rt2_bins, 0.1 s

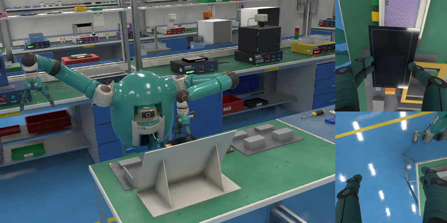R 222 -575 324, 2 0 -100, 0 100 0, 126, tips 0 -75 146, 12 74 147, -12 74 147. L 392 132 95, -2 -1 -100, 98 19 -2, 75, tips 0 46 146, 12 -46 147, -12 -46 147. Base. Camera 1967 -358 824, -91 24 -33, 27 96 -5

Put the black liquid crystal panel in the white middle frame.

0 128 128 128 128 128 128 0 128 128 128 128 128 128 128 128 128 128 148 128 127 128 127 132 128 128 128 128 128 128 128 128 128 128 128 128
